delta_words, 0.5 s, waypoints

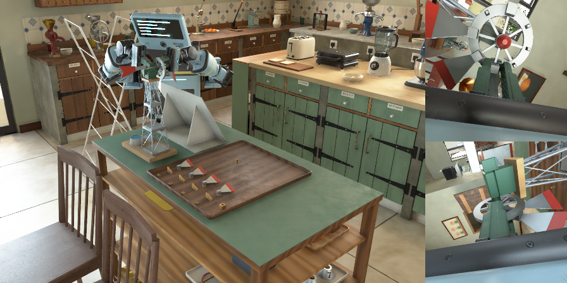R -274 404 1782, 62 24 -74, -15 97 19, 0. L -243 406 1803, -58 5 -81, 16 -97 -18, 17. Base. Camera 1692, 0 40 92, 100 1 0

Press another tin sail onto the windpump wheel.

R left 36 up 6 away 28 tipaway 0 L right 27 up 2 away 32 tipaway 0 B500501500
